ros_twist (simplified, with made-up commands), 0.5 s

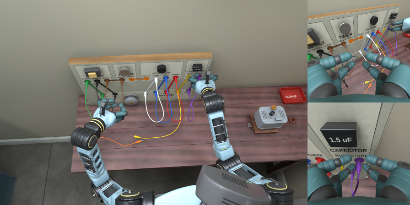R 630 -86 1071, 89 2 -46, 2 -100 0, 25, tips 19 -21 109, 19 21 110, -19 17 131, -19 -17 131. L 471 286 1140, 78 -45 -43, -50 -86 0, 25, tips 19 20 109, 19 -21 109, -19 -17 131, -19 17 131. Base. Camera 29 167 1996, 46 -3 -89, -6 -100 0

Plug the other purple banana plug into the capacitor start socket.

right_twist: {linear: {x: -0.017, y: 0.001, z: -0.002}, angular: {x: 0.00, y: 0.00, z: -0.02}}
right_gripper: {position: 0.025}
right_thumb: {thumb_x: 0.000, thumb_y: 0.000, thumb_z: 0.000}
right_index: {index_x: 0.000, index_y: 0.000, index_z: 0.000}
right_middle: {middle_x: 0.000, middle_y: 0.000, middle_z: 0.000}
right_ring: {ring_x: 0.000, ring_y: 0.000, ring_z: 0.000}
left_twist: {linear: {x: 0.000, y: 0.000, z: 0.000}, angular: {x: 0.00, y: 0.00, z: 0.00}}
left_gripper: {position: 0.025}
left_thumb: {thumb_x: 0.000, thumb_y: 0.000, thumb_z: 0.000}
left_index: {index_x: 0.000, index_y: 0.000, index_z: 0.000}
left_middle: {middle_x: 0.000, middle_y: 0.000, middle_z: 0.000}
left_ring: {ring_x: 0.000, ring_y: 0.000, ring_z: 0.000}
cmd_vel: {linear: {x: 0.000, y: 0.000}, angular: {z: 0.000}}
